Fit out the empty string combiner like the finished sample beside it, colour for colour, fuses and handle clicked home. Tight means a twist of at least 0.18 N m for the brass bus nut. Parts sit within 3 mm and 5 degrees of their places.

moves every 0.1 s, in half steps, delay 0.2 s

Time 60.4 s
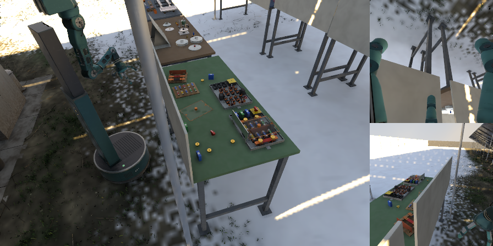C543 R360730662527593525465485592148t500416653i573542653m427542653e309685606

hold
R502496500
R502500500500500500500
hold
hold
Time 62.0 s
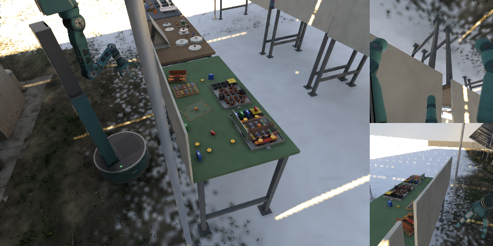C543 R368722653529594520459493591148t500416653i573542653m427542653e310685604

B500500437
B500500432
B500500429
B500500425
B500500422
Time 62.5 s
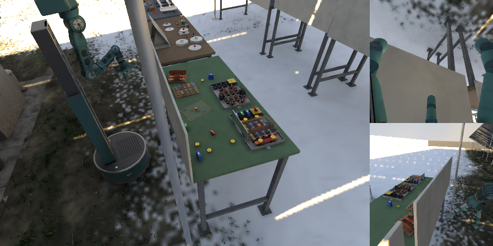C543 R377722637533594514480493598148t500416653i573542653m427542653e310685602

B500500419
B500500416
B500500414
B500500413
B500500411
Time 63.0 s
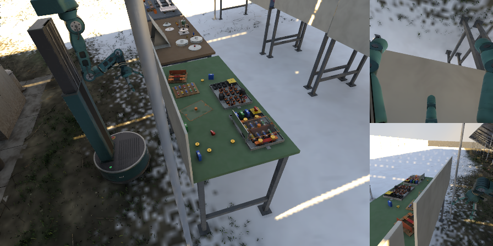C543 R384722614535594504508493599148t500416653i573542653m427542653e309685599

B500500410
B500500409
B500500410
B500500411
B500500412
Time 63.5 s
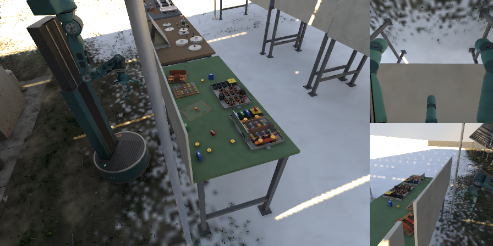C543 R383722587535594493539493592148t500416653i573542653m427542653e308685597

B500500414
B500500415
B500500418
B500500420
B500500425
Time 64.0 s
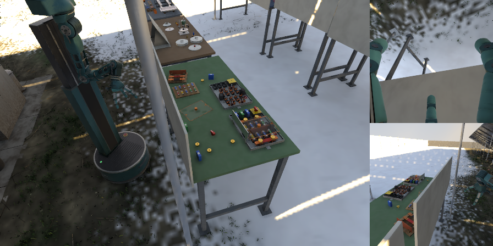C543 R375722561531594482566493575148t500416653i573542653m427542653e306685594

B500500428
B500500432
B500500436
B500500440
B500500446
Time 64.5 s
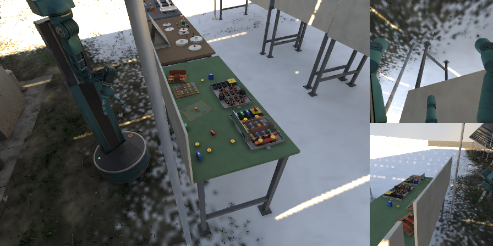C543 R361722543525594475583493555148t500416653i573542653m427542653e303685593

B500500451
B500500457
B500500463
B500500469
B500500475
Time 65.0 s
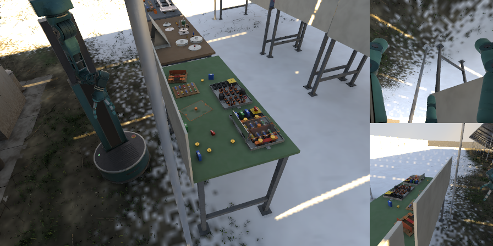C543 R348722532519594470592493538148t500416653i573542653m427542653e302685593

R502500500 B500500480
B500500486
hold
B502500497
B508500496
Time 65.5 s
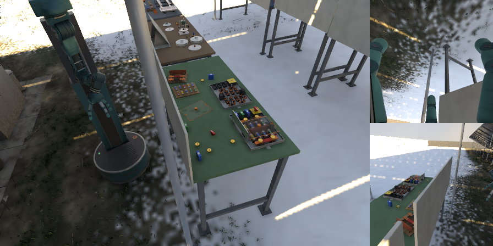C543 R343722529517594469595493530148t500416653i573542653m427542653e301685592

B517500492
B527500487
B536499483
B543499478
B550499476
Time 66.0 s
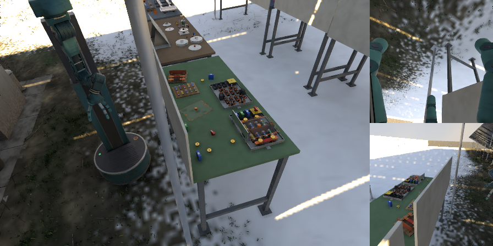C543 R343722523516593468596493527148t500416653i573542653m427542653e304685587

B556499474
B562498470
B566498467
B570498466
B572498466
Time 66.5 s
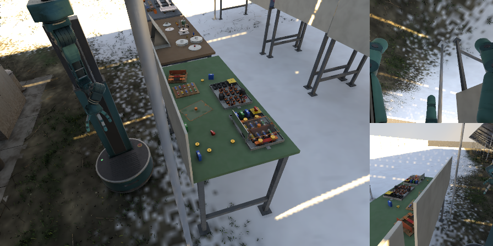C543 R348722495513593467598493519148t500416653i573542653m427542653e314685563

B573498464
B574497464
B573497464
R498500500 B570498466
B567498469
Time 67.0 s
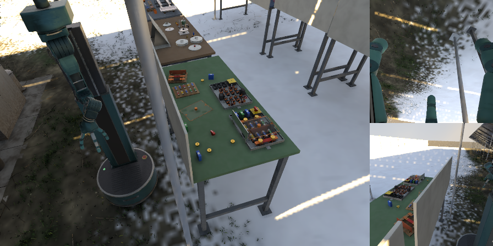C543 R351722456509594466600493506148t500416653i573542653m427542653e326685528

B563498470
B558498472
B552498476
B545499479
B537499483
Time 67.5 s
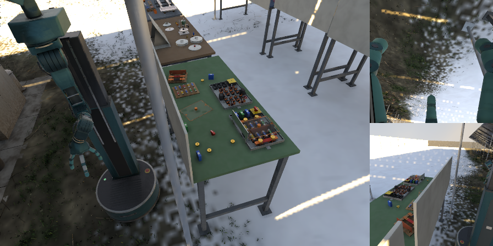C543 R349722420505594465600493494148t500416653i573542653m427542653e332685495

B529499486
R502498504 B520499490
B512500496
hold
hold
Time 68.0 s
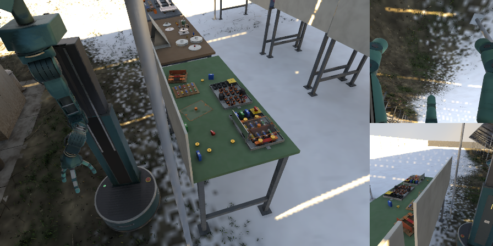C543 R346722401502594465599493488148t500416653i573542653m427542653e334685477

hold
hold
hold
hold
B501500500
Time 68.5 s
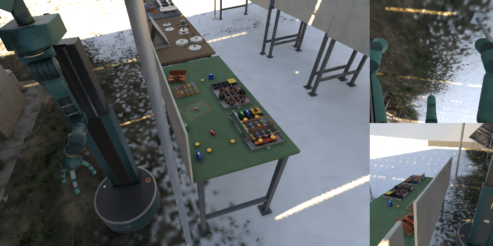C543 R346722401502593465599493488148t500416653i573542653m427542653e334685476

B506500501
B514500503
B523500505
B531500506
B538500508
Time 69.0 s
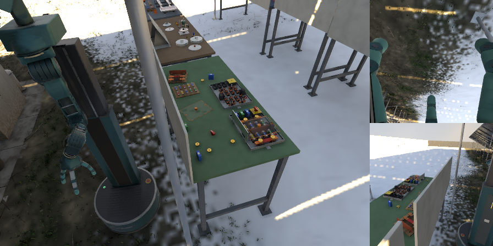C543 R346722399502593464599493488148t500416653i573542653m427542653e334685473

B545501509
B552501510
B558501509
B563501508
B566501510
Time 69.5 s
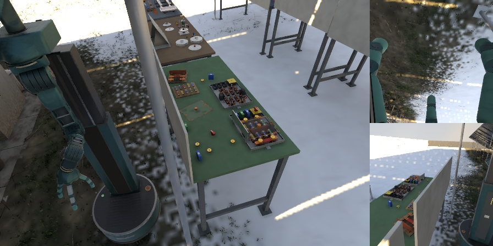C543 R351722378503593465599493491148t500416653i573542653m427542653e337685453

B570501510
B572501510
B574501510
B575501511
B575501511
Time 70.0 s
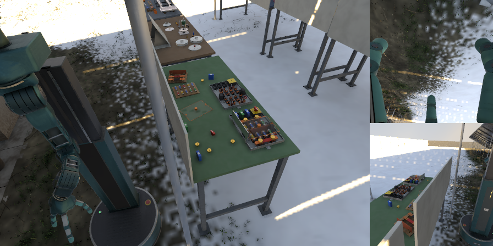C543 R359722344505594465600493494148t500416653i573542653m427542653e342685418

B574501511
B572501510
B569500510
B565500509
B560500510
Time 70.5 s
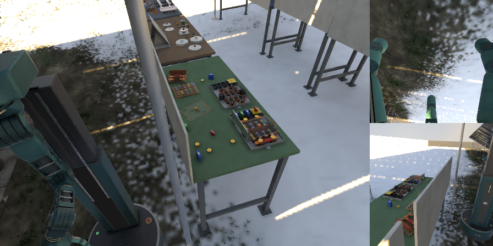C543 R369722306506594465600493498148t500416653i573542653m427542653e350685380

B555501510
B549500508
B542500506
B535500505
B527500505
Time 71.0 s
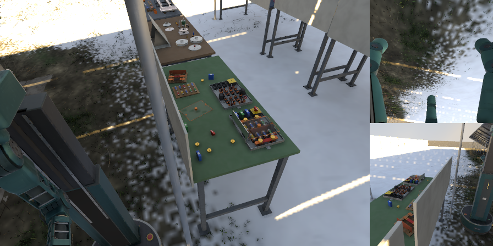C543 R379722277507594466600493502148t500416653i573542653m427542653e357685350

B519500503
B511500502
hold
B504500504
B508500510
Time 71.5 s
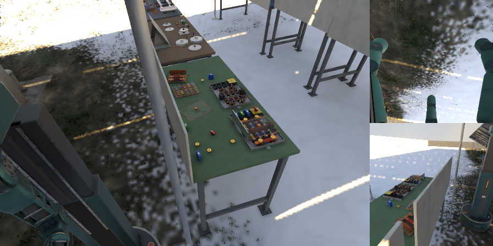C543 R383722264508594466600493503148t500416653i573542653m427542653e360685338

B514500518
B520501524
B526501531
R502502496 B531501536
B535501542
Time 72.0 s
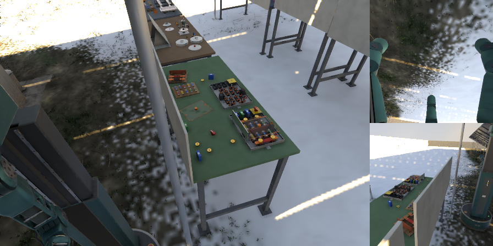C543 R388722261509593466599493508148t500416653i573542653m427542653e362685333

R502500500 B539502548
B544502554
B549503558
B553503563
B556504567
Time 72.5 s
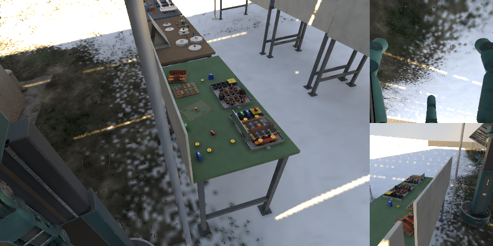C543 R407722249515593468597493523148t500416653i573542653m427542653e370685315

B559504571
R502500502 B563504575
B565505577
B568505581
B570506584
